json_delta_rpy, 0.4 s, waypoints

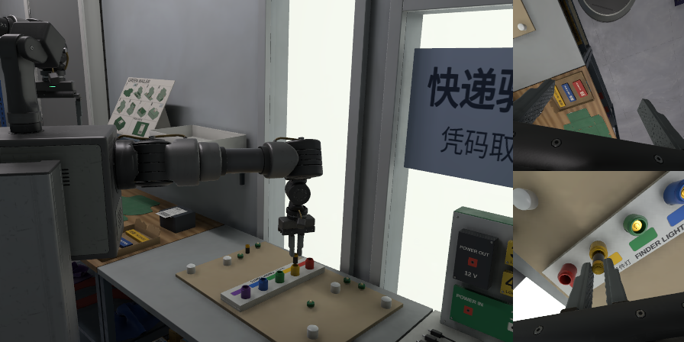R 324 -690 113, 0 0 -100, -10 99 0, 15. L 456 28 540, 0 0 -100, 0 100 0, 110. Base. Camera -973 -303 737, 95 -19 -25, -19 -98 0

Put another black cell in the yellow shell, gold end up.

{"right": {"position": {"x": 0.8, "y": -0.4, "z": -21.2}, "grip": 0.09}, "left": {"position": {"x": 0.2, "y": -0.3, "z": -0.1}}, "base": {"forward": 0.1, "left": 0.0, "turn_left": 0.0}}
